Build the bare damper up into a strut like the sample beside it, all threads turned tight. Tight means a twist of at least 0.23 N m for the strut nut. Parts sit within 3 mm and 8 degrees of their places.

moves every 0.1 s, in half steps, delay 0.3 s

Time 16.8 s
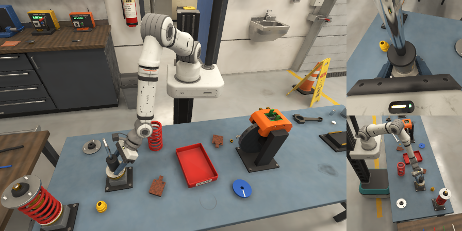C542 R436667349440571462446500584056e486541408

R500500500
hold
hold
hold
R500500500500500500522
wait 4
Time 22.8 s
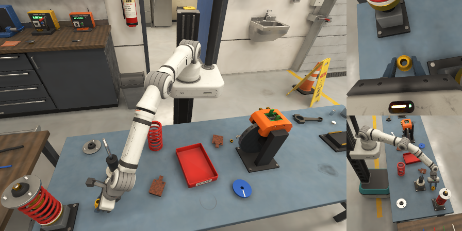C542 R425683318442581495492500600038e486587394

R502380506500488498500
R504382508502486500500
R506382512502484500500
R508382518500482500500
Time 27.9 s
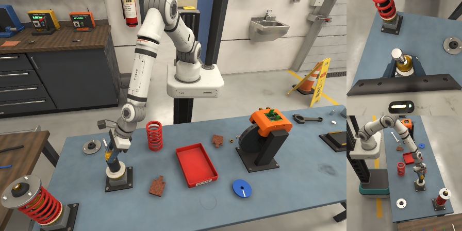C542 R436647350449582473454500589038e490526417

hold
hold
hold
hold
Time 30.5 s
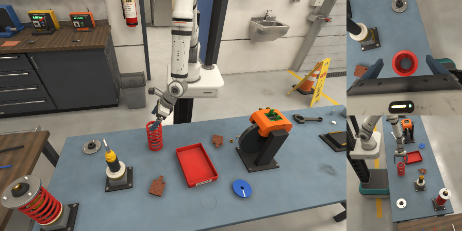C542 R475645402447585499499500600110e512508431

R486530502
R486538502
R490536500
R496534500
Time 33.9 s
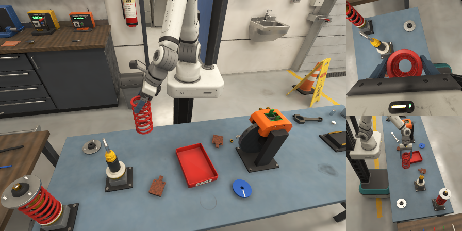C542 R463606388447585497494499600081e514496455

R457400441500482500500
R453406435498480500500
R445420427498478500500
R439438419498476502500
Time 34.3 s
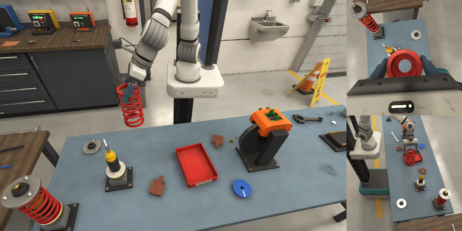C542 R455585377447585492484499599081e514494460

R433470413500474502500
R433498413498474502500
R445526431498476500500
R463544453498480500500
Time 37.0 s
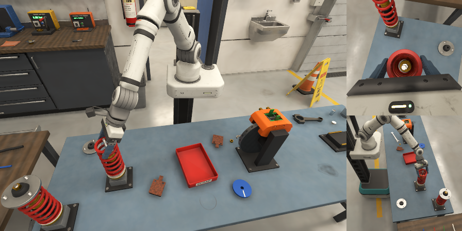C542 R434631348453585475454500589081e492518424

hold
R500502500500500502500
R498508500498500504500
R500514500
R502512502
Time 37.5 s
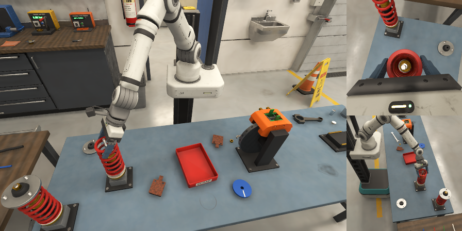C542 R434631349453585475454500589081e492518425

R502512502
R502510500
R502506500
hold
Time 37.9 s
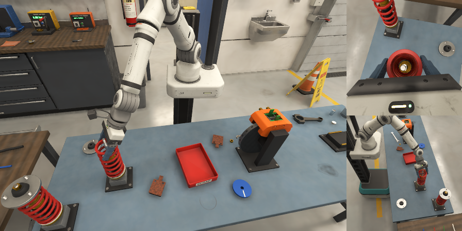C542 R434634349451584475454500589081e491520423

hold
hold
R500496500500500500500
hold
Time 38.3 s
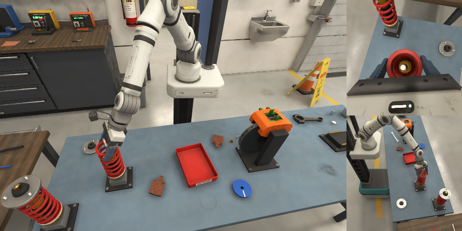C542 R434635349451583475454499589081e491521422

hold
hold
hold
hold
hold
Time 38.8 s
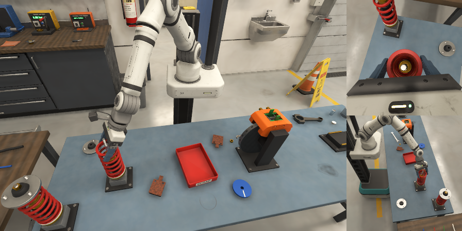C542 R434635348451584475454499589081e491521422

hold
hold
R500498500500500500519
hold
hold
R502500502
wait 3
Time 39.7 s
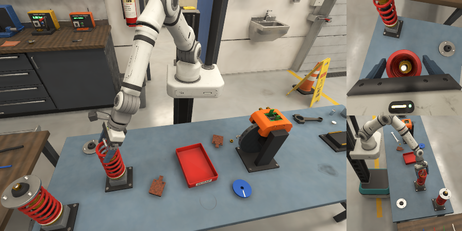C542 R434635348451583475454499589097e491521422

hold
hold
hold
R500502500498500500500
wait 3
R510478504500496500500
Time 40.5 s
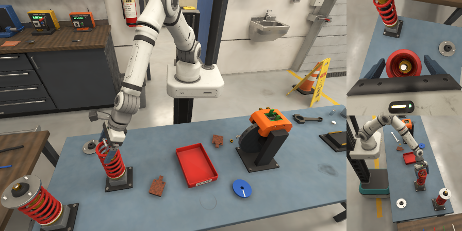C542 R434635348451583475454499589100e491521422

R524456510500490500510
R544432519500482500500
R562428523500476500500
R574436521500470500500
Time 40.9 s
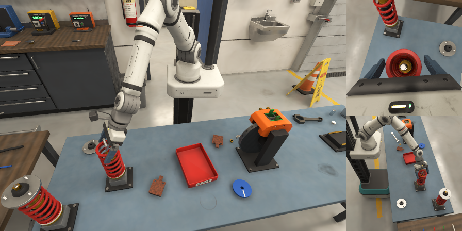C542 R434635349451583474453499588100e491520423

R582452519500466500500
R586470513500462500500
R590484509500460500500
R594498503500458500500
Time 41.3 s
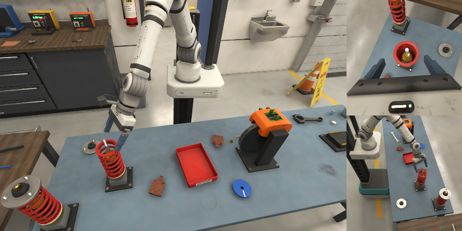C542 R446621353455583467440500580100e499509434

R596506500500458500500
R598516498502456500500
R598522496502454500500
R600528492502452500500
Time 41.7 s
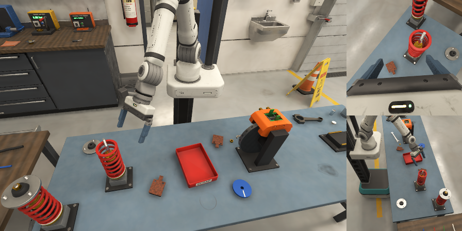C542 R464617355466583456420499560110e506502442

R600532490502452498500
R602538488502452498500
R604542486502452498500
R606544482500452498500
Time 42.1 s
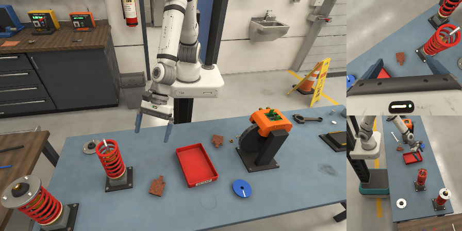C542 R483621354481583448405498532110e511501443

R606544480500452498500
R604544476498452498500
R604544474498452498500
R604544472496454496500
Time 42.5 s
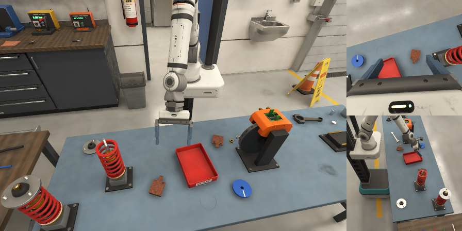C542 R504629351500584446400499499110e514504436

R604546472496454496500
R602548474496454498500
R598550476498454498500
R596552480500454498500
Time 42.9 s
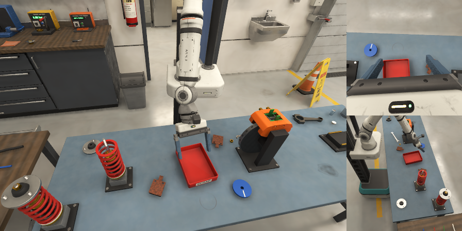C542 R526638346518583448406500466110e518510426

R592554481500456500500
R588556483498456500500
R584556487498458500500
R580556489500460498500
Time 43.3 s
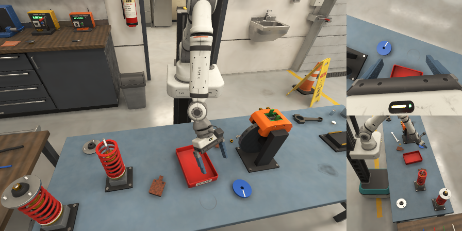C542 R546648341535582456422500438110e524520415

R574556493500460498500
R566558495500462498500
R560558497500466500500
R550556501500470500500
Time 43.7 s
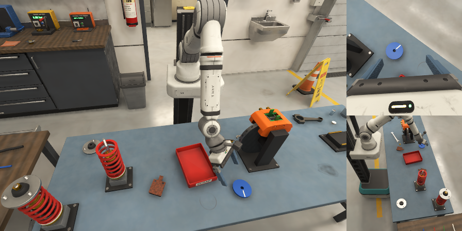C542 R564659338547582468443500418110e531532406

R540552503498474498500
R526544502498480498500
R516532500500486500500
R508518500
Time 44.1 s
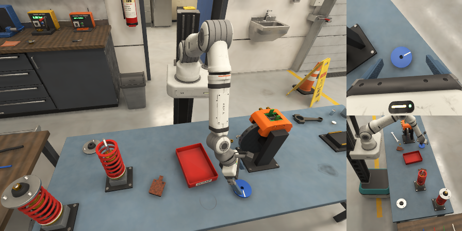C542 R576671338554582480465500406110e536545398

R502506500500498500500
hold
hold
hold
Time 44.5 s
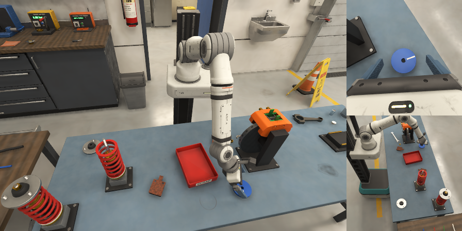C542 R580678338556582486476500403110e538552395

R508516500
R516534502
R518546502
R512544500
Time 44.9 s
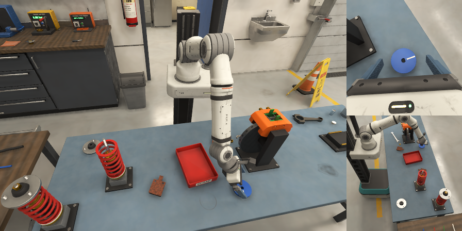C542 R580679338556582486476500403110e538552395

R506540500
R502534502
R502520500
hold
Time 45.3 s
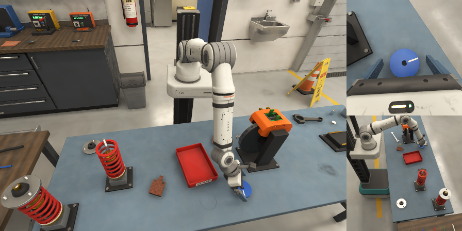C542 R583687338556582486476500403110e540559393

hold
R500500502500500500460
R500500500500500500460
R500500500500500500460
hold
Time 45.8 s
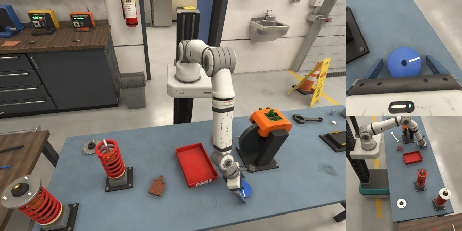C542 R583691338556582486476500403110e541563392

hold
hold
hold
hold
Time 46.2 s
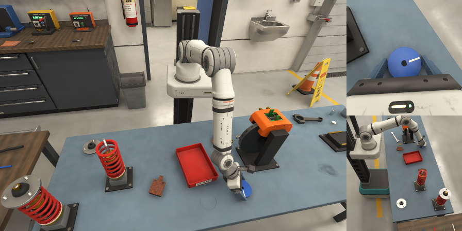C542 R583691338556582486476500403082e541563392

R496484500500506500500
R490466498500514500500
R480444496500524500500
R468430495500530500500
R456420493500536500500
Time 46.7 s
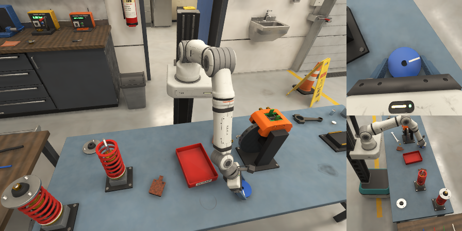C542 R583691338556582486475500403081e541562392

R446418493500540500500
R440416495500544500500
R434414497500546500500
R426410499500546500500
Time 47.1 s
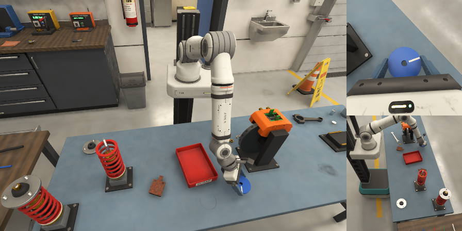C542 R577678337552582474456500410081e538549397

R422410499500548500500
R418412499500548500500
R416414501502550500500
R414414503502550500500
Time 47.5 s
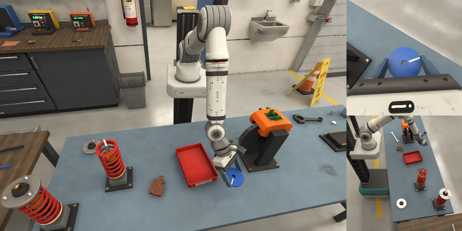C542 R564660336541582460430500429081e533532406

R410416505500552500500
R406420507500552502500
R402424506500552504500
R402426506500552504500
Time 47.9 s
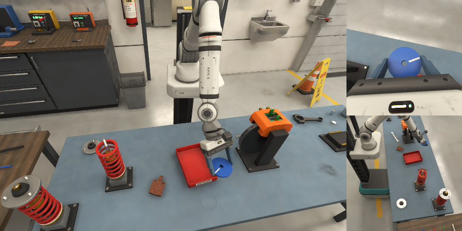C542 R547643336525582449410501457081e528518418

R404428508500552502500
R404432508500552500500
R404434508500552500500
R402438508500552500500
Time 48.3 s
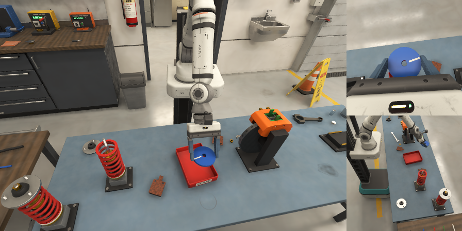C542 R528628338504582443400499492081e524508430

R402442510498552500500
R400450512498554500500
R396454512498554500500
R396460512500554500500
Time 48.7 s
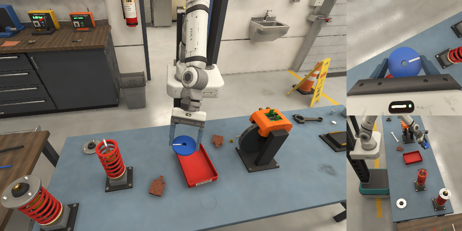C542 R508615340484582446404500528081e521502439

R396466514500554502500
R396474516500552502500
R398480516500552502500
R398488516500552500500
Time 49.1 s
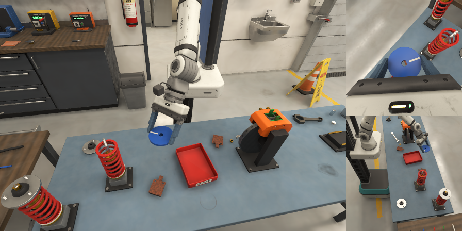C542 R488606342465582454421501561081e517501442

R400494516500552502500
R404504516500550502500
R408512517500548502500
R412522517500546500500
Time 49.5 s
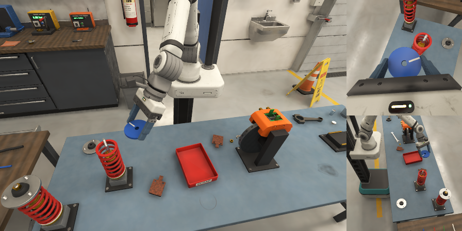C542 R467602346451582470448500586081e512503439

R418528515500544500500
R432536513500540500500
R446540511500536502500
R464538509500528502500
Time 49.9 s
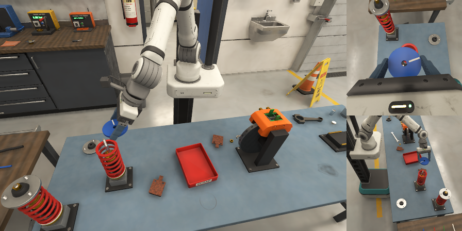C542 R448604349444582489480500598081e505508432

R482530506500518500500
R494516502500508500500
hold
hold
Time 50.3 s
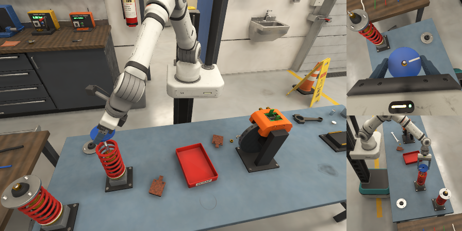C542 R436612351443582504506500600081e498516424

hold
R500500500
R498506500
R498510498
R498510498
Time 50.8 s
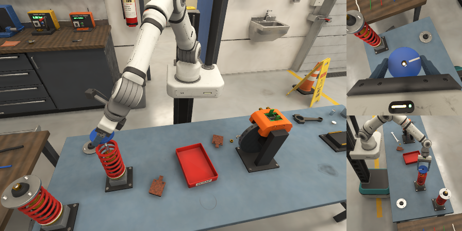C542 R436614351443582506509500600081e498518422

R500510500
R502510500
R502510500
R500510500
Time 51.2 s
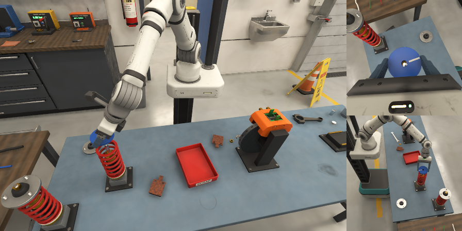C542 R435616351443582506509500600081e497519421

R500512502
R500512502
R500510500
R500510500
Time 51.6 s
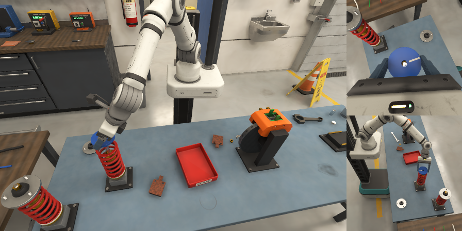C542 R435618351443582506509500600081e497520421

R500510500
R500512502
R502510500
R502510500
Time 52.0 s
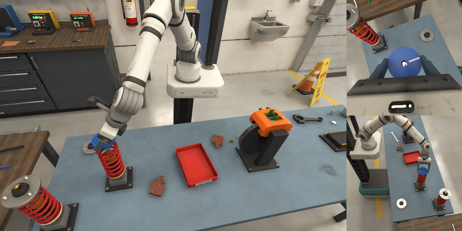C542 R435621351443582506509500600081e496521420

R500510500
R500512500
R500512500
R502510500
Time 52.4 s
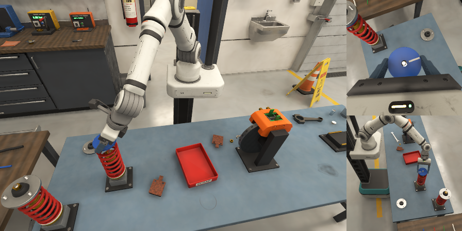C542 R435623351443582506509500600081e496522419

R500510500
R500510500
R500512502
R500510502
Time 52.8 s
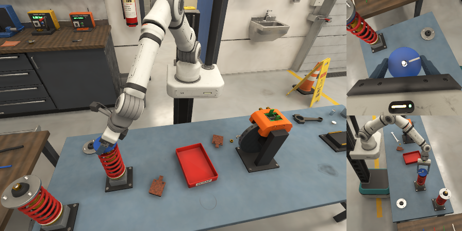C542 R435626351443582506509500600081e496523418

R500510502
R500510500
R500510502
R500510502
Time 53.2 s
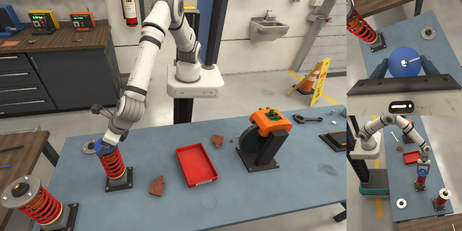C542 R435628351443582505509500600081e495524417

hold
R500510502
hold
hold
R500500500500500500500
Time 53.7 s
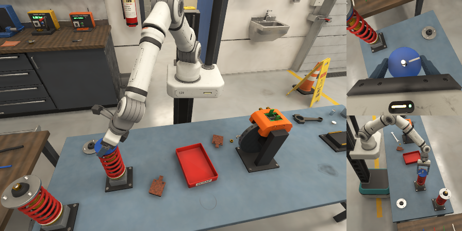C542 R435629351442581505509501600081e495525416

hold
hold
hold
R500498500
hold
hold
hold
R500500500500500500522
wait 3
